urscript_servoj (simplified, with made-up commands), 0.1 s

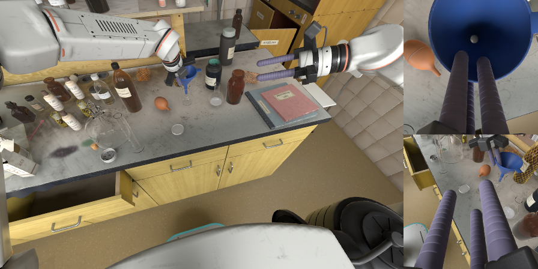R joints 89 105 107 127 130 59 -117, 482 -295 344, 46 80 -38, 70 -5 72, 37. L joints 123 5 52 79 100 53 50, 733 -89 180, 41 -20 -89, -6 -98 19, 16. Torso joints 781. Camera 125 -22 628, 55 -15 -82, -26 -97 0
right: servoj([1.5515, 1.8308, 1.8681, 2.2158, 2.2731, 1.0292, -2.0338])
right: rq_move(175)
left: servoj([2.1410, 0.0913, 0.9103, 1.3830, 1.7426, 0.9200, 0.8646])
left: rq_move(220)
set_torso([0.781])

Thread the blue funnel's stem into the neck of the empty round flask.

left: servoj([2.1298, 0.0901, 0.9031, 1.3903, 1.7302, 0.9021, 0.8844])
left: rq_move(233)
